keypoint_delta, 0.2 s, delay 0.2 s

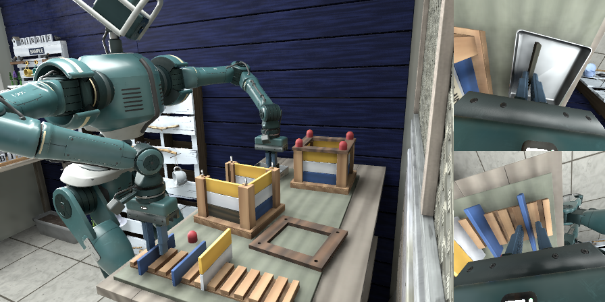R -183 401 668, 0 100 0, -88 0 47, 26. L 144 401 1172, 0 100 0, -84 0 55, 7. Base. Camera 451, -2 27 96, 100 6 0

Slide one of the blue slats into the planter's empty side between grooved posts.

R499501500479500512525500487 L500503501506499495494499503 B500500500
